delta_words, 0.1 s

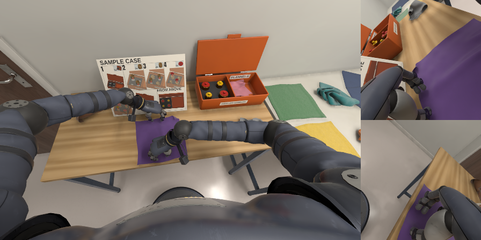R -87 648 204, 0 100 0, -98 0 -19, 35, tips 15 22 124, 24 71 125, 6 71 125, -10 40 66, -21 39 60. L -129 648 409, 0 100 1, -98 0 -19, 34, tips 15 -22 124, 23 -71 126, 7 -72 125, -10 -40 66, -22 -39 60. Base. Head -8 58. Camera 1525, 0 85 53, 100 0 0

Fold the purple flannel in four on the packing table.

R down 2 tipaway 0t500500500i500500500m500500500r500500500l500500500 L left 1 down 1 tipaway 0 open 1t500500500i500500500m500500500r500500500l500501500 B500500500
